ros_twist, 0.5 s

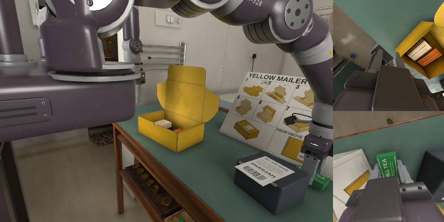R 574 -357 21, 1 0 -100, -100 0 -1, 47. L 313 241 131, 0 0 -100, 59 -81 0, 34. Base. Camera -12 -483 328, 55 78 -30, 83 -56 4

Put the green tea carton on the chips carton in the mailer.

right_twist: {linear: {x: -0.001, y: 0.000, z: 0.052}, angular: {x: 0.00, y: 0.00, z: 0.00}}
right_gripper: {position: 0.045}
left_twist: {linear: {x: 0.000, y: 0.000, z: 0.000}, angular: {x: 0.00, y: 0.00, z: 0.00}}
left_gripper: {position: 0.034}
cmd_vel: {linear: {x: 0.000, y: 0.000}, angular: {z: 0.000}}
